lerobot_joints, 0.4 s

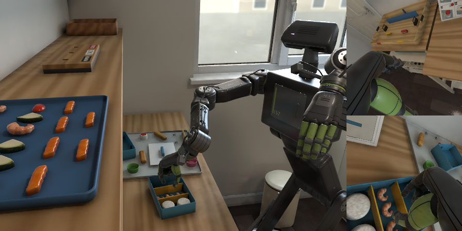R joints 85 2 -98 61 55 -95 113, 601 -41 77, 1 0 -100, 62 -79 1, 17, tips 15 24 125, 15 70 126, 6 44 74, -10 40 66, -21 39 60. L joints 111 70 -63 122 83 -116 68, 376 335 374, -1 1 -100, -90 -43 0, 96, tips 15 12 123, 21 -106 124, 4 -106 125, -13 -107 122, -28 -104 102. Torso joints 450. Base. Camera 976 778 740, -40 -83 -40, -90 43 0
{"right_j1.pos": 85.2, "right_j2.pos": 1.6, "right_j3.pos": -97.7, "right_j4.pos": 60.5, "right_j5.pos": 55.0, "right_j6.pos": -95.0, "right_j7.pos": 112.8, "right_grip.pos": 18, "right_thumb_x.pos": 14.9, "right_thumb_y.pos": 24.4, "right_thumb_z.pos": 124.5, "right_index_x.pos": 14.8, "right_index_y.pos": 69.9, "right_index_z.pos": 125.8, "right_middle_x.pos": 6.5, "right_middle_y.pos": 43.7, "right_middle_z.pos": 74.3, "right_ring_x.pos": -9.6, "right_ring_y.pos": 40.4, "right_ring_z.pos": 65.8, "right_little_x.pos": -21.4, "right_little_y.pos": 39.3, "right_little_z.pos": 59.8, "left_j1.pos": 110.8, "left_j2.pos": 69.5, "left_j3.pos": -63.4, "left_j4.pos": 121.8, "left_j5.pos": 83.1, "left_j6.pos": -116.1, "left_j7.pos": 68.4, "left_grip.pos": 100, "left_thumb_x.pos": 15.0, "left_thumb_y.pos": 12.0, "left_thumb_z.pos": 123.1, "left_index_x.pos": 21.1, "left_index_y.pos": -105.7, "left_index_z.pos": 124.2, "left_middle_x.pos": 4.0, "left_middle_y.pos": -106.2, "left_middle_z.pos": 125.3, "left_ring_x.pos": -12.6, "left_ring_y.pos": -106.9, "left_ring_z.pos": 121.5, "left_little_x.pos": -28.1, "left_little_y.pos": -104.4, "left_little_z.pos": 102.2, "t1.pos": 450.4, "forward.pos": 0.0, "left.pos": 0.0, "turn_left.pos": 0.0}

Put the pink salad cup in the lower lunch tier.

{"right_j1.pos": 85.8, "right_j2.pos": 4.6, "right_j3.pos": -97.8, "right_j4.pos": 65.9, "right_j5.pos": 54.4, "right_j6.pos": -94.8, "right_j7.pos": 111.9, "right_grip.pos": 10, "right_thumb_x.pos": 14.8, "right_thumb_y.pos": 29.4, "right_thumb_z.pos": 124.5, "right_index_x.pos": 14.8, "right_index_y.pos": 62.9, "right_index_z.pos": 125.9, "right_middle_x.pos": 6.4, "right_middle_y.pos": 43.8, "right_middle_z.pos": 74.5, "right_ring_x.pos": -9.6, "right_ring_y.pos": 40.4, "right_ring_z.pos": 65.3, "right_little_x.pos": -20.9, "right_little_y.pos": 39.1, "right_little_z.pos": 59.1, "left_j1.pos": 110.9, "left_j2.pos": 69.4, "left_j3.pos": -63.4, "left_j4.pos": 121.8, "left_j5.pos": 83.1, "left_j6.pos": -116.2, "left_j7.pos": 68.5, "left_grip.pos": 100, "left_thumb_x.pos": 15.0, "left_thumb_y.pos": 12.0, "left_thumb_z.pos": 123.1, "left_index_x.pos": 21.1, "left_index_y.pos": -105.6, "left_index_z.pos": 124.2, "left_middle_x.pos": 4.0, "left_middle_y.pos": -106.2, "left_middle_z.pos": 125.3, "left_ring_x.pos": -12.6, "left_ring_y.pos": -106.9, "left_ring_z.pos": 121.5, "left_little_x.pos": -28.2, "left_little_y.pos": -104.4, "left_little_z.pos": 102.2, "t1.pos": 450.4, "forward.pos": 0.0, "left.pos": 0.1, "turn_left.pos": 0.0}
